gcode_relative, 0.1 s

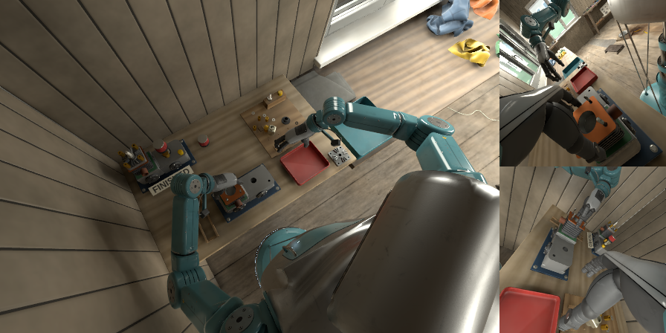R 441 -137 173, 0 0 -100, 34 94 0, 90, tips 15 -6 124, 21 99 125, 4 100 125. L 406 151 164, -3 1 -100, -8 100 1, 61, tips 15 4 124, 15 -100 125, 7 -44 65. Base. Camera 167 164 993, 32 -14 -94, -46 -89 -3

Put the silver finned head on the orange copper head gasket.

T1 G91 G1 X0.0 Y0.0 Z0.0 A0.0 B0.0 C0.0 S90.9
T2 G91 G1 X0.0 Y0.0 Z0.0 A0.0 B0.0 C0.0 S64.6
T2 M100 (middle) 0.0 -0.6 2.3
